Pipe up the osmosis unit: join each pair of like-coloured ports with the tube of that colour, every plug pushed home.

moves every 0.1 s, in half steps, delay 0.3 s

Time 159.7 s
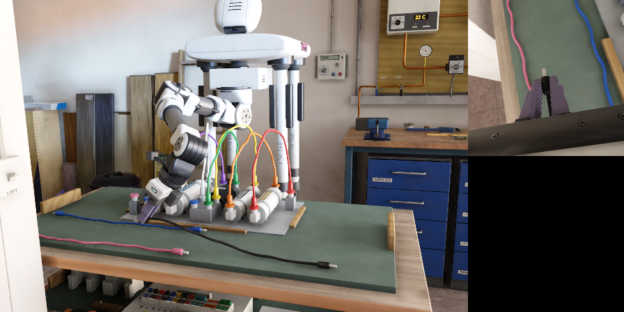C510 R438585515445582517537506593013e448513589

R435452547484508469500e426500592
R427456549484504469500e433506594
R421456549485502470500
R418458549487500472500
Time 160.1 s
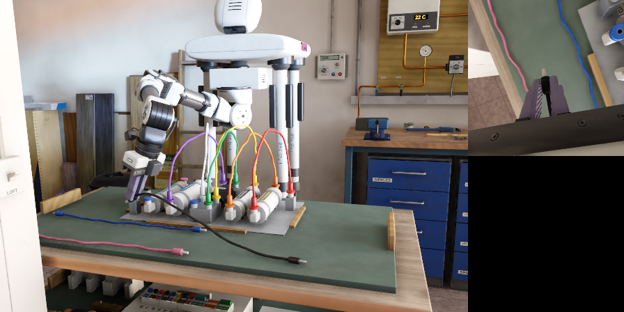C510 R429573525466593509548509587013e432505607

R417460550489500472500
R419460553489498472500
R422460556489498472500
R424460559489498472500
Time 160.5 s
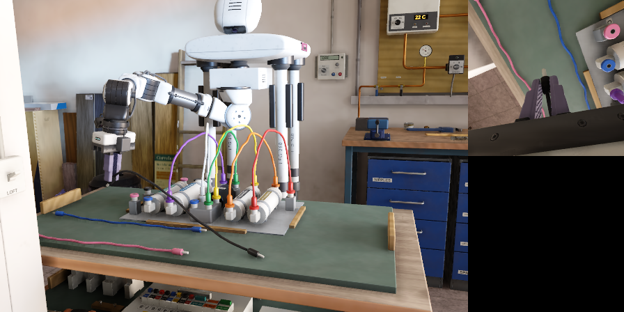C510 R412564535487599499552508585013e420506627

R430458565489498472500
R438456572487500472500
R450454580487500472500
R467454588487502472500
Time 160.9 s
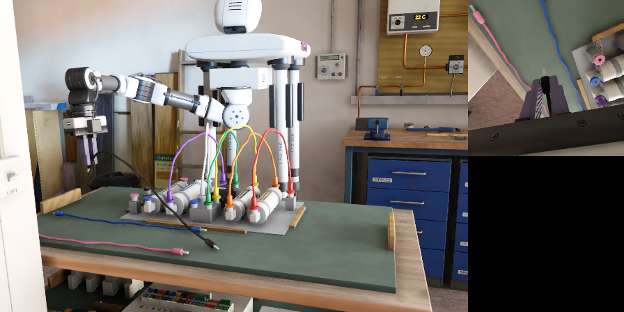C510 R395555548508599491552504586013e415509640

R485456594485502473500
R511462596486500475500e496504598
R535472596488498476500
R561488590487496479500
